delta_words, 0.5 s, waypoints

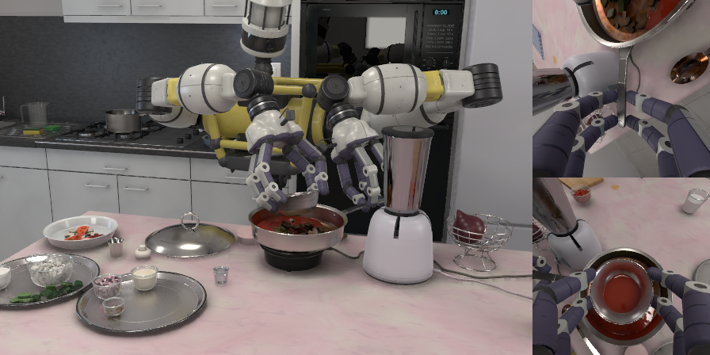R 81 425 1369, 34 78 -53, -84 0 -54, 103, tips 30 -63 234, 29 66 235, -29 61 234, -29 -59 234. L 305 462 1462, 33 79 -51, -29 60 74, 14, tips 29 20 234, 29 -20 234, -29 -19 234, -29 21 234. Camera 600, 0 27 96, 100 -1 0

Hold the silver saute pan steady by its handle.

R left 148 up 26 near 21 tipaway 7 cw 8 tipleft 3 close 15t500514498i500481498m500486498r500512498 L up 1 tipaway 0 close 14t500491496i500513495m500513495r500486495
